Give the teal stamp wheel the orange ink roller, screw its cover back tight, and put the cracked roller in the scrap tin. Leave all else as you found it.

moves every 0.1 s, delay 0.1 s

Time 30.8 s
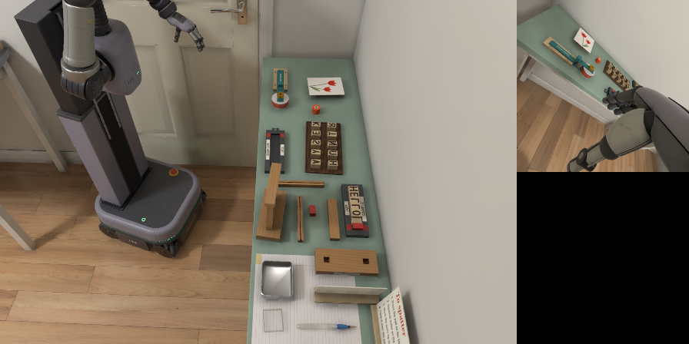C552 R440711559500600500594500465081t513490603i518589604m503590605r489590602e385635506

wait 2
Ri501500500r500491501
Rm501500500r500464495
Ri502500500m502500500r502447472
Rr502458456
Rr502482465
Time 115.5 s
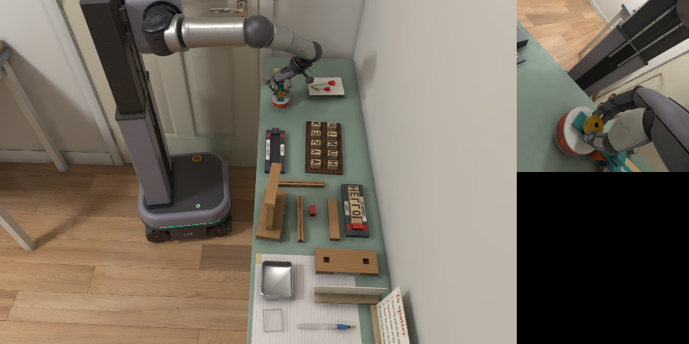C552 R520754543500600500404500528018t512523605i520555605m505553605r491537547e498666504

R499499500500571500500
R499499500500571500500
R499499500500571500500
R499500499500571500500
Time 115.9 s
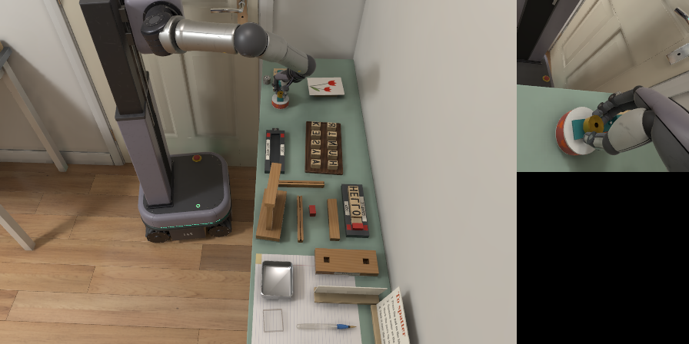C552 R520754543500600500447500585018t512523605i520555605m505553605r491537547e494663492

R498500499500570500500
R498500499500569500500t503516495i499493498
R498500499500567500500
R499500500499565500500
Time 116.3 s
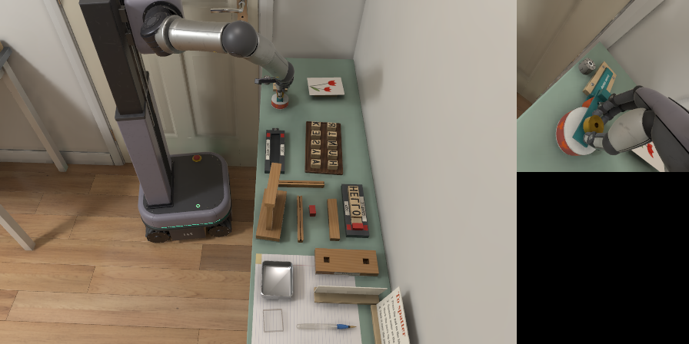C552 R520755543499600500535500594018t512523605i520555605m505553605r491537547e487654482

R499500500499563499500e504487516
R499500501499562499500
R499500501499562499500
R499500502499563500500e515506529
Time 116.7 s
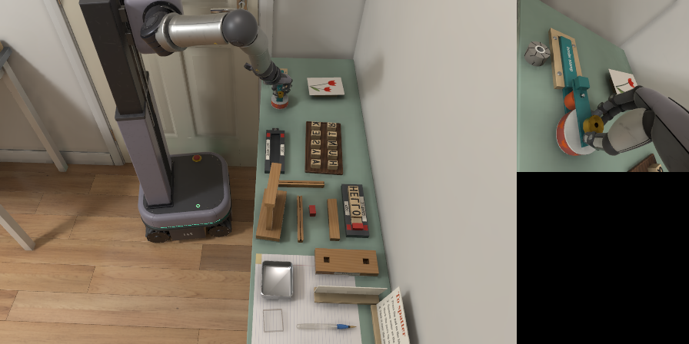C552 R520755543499600501585500553018t513523605i520555605m505553605r491537547e488650486

R499500502499566500500
R498500503499568500500
R499499503499570500500
R499499503499570500500
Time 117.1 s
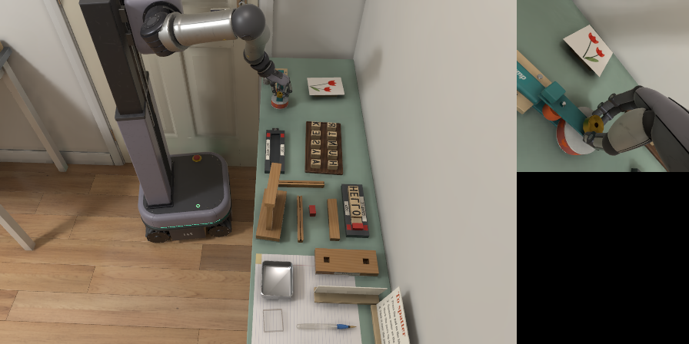C552 R520755543500600500595501469018t513523605i520555605m505553605r491537547e494654500

R500500503499570500500e513526530
R500500503499570500500
R500500502499571500500
R500500502500571500500
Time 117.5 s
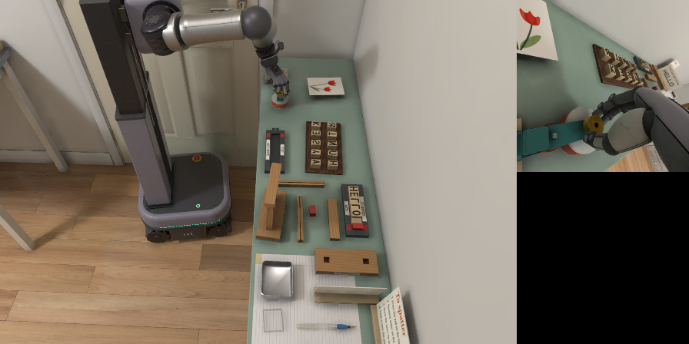C552 R520755543500600500551500414018t513523605i520555605m505553605r491537547e497660508

R500499502500571500500
R500499501500570500500
R500499501500570500500
R500499500500570500500
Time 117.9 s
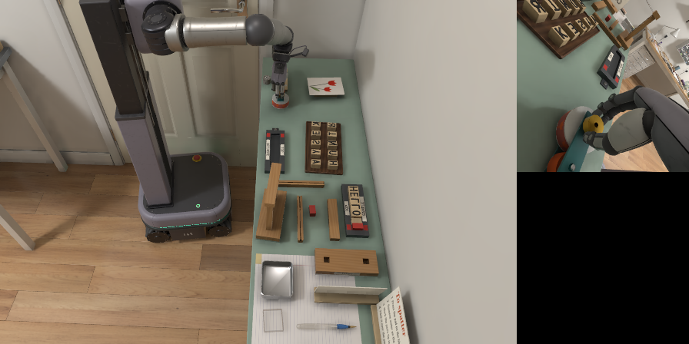C552 R520755544500600500461500408018t513523605i520555605m505553605r491537547e499670512

R500499500500570500500
R500499500499570500500
R500499500499571500500
R500499500499571500500
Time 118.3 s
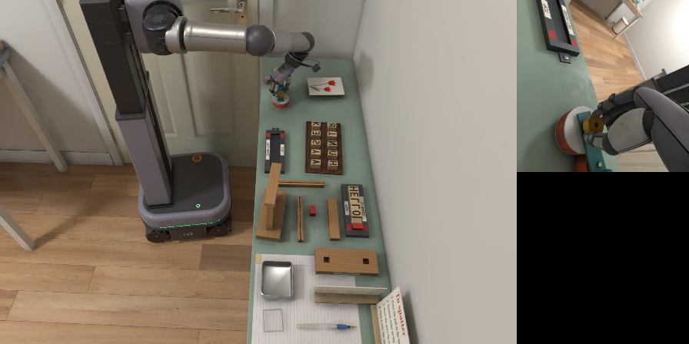C552 R520755544500600500406499467018t513523605i520555605m505553605r491537547e499676507

R499499500500571500500
R499499500500570500500
R499499501500570499500
R499498501499571499500
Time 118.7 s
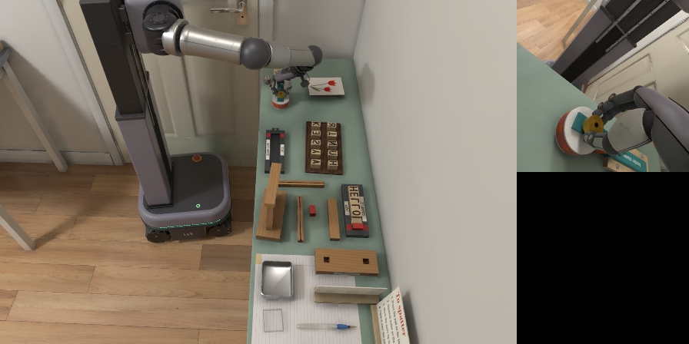C552 R521755543500600500412500547018t513523605i520555605m505553605r491537547e495676492

R498498502500570500500
R498499501500568500500
R498499501500563500500
R498499501500555500500
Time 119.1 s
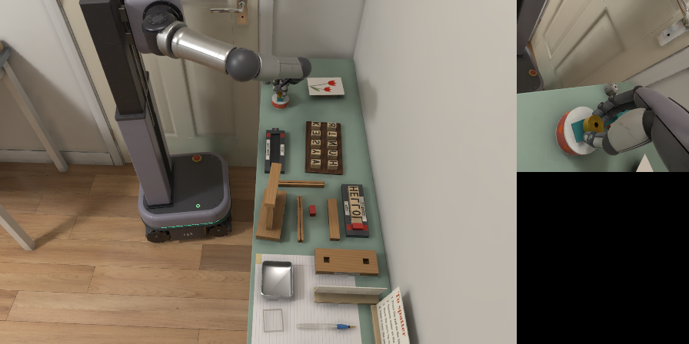C552 R520755543500600499464501593018t513523605i520555605m505553605r491537547e489673479

R499499501501547500500
R500499500501538500500
R500499500500531500500
R501499499500526500500
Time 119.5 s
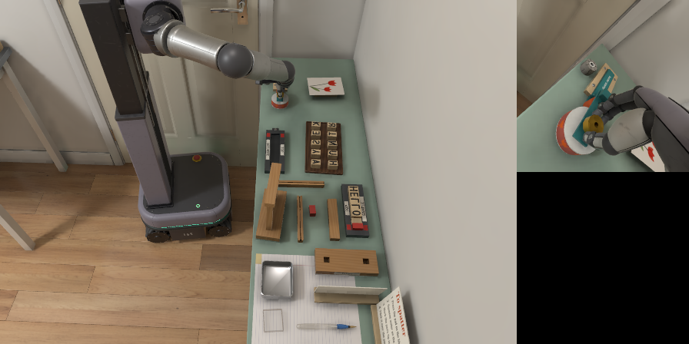C552 R520755543499600500521500598018t513523605i520555605m505553605r491537547e484663475

R501499499500524500500
R501499500500523500500
R500499501499523500500
R500499502499523500500
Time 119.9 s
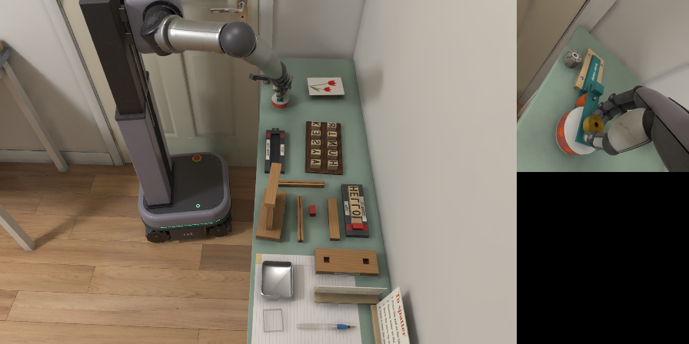C552 R520755543499600500547500588018t513523605i520555605m505553605r491537547e487651485

R499500502499523499500
R499500502499519499500
R498500501499515499500
hold
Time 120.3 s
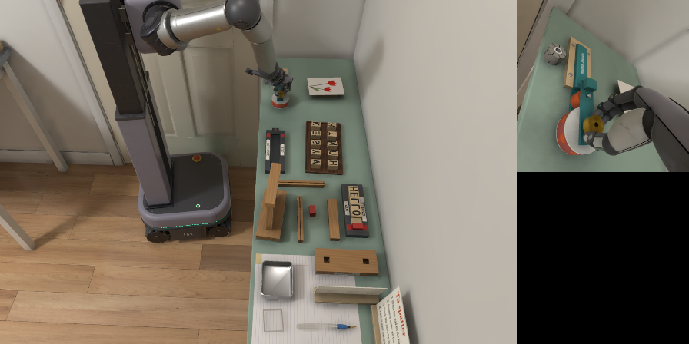C552 R520755543500600500565500576018t513523605i520555605m505553605r491537547e490644497

R499499501500504500500
hold
hold
hold
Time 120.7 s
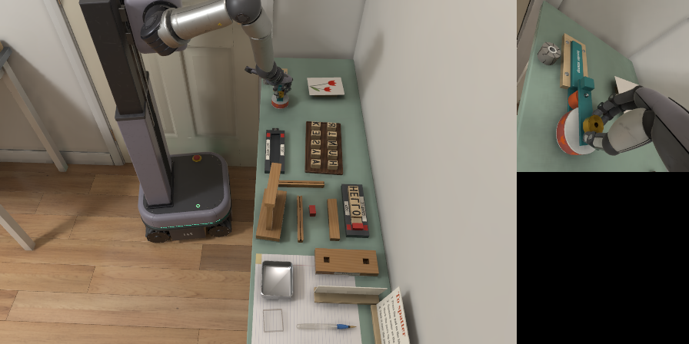C552 R520755543500600500569500572018t513523605i520555605m505553605r491537547e490643501

Rt503516495i498492497
Rt502508498i499496499m500496499
R499500501500499500500t499500500i501500500m500499500
R500500501500498500500t500499500i501502500m500502500
R500500501500496500500t500498500i500503500m500503500
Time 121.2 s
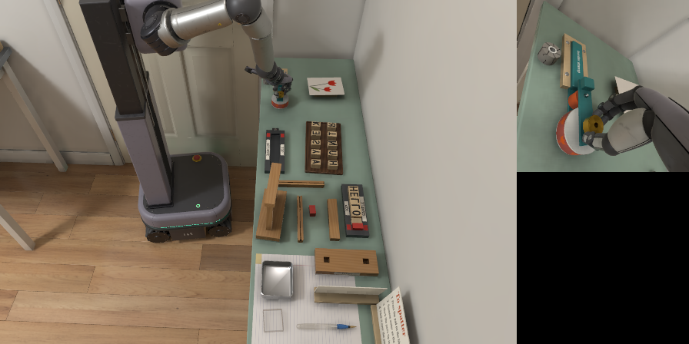C552 R520755543500600500569500572020t513522605i520555605m505553606r491537547e490643501

R500499501500493500500t500497500i500504500m500504500
R500499500500489500500t500493499i500508500m500509499r500499502
R500499500500484500500i500506500r500499504
R500499499500480500500t500496500m500506500r500499504
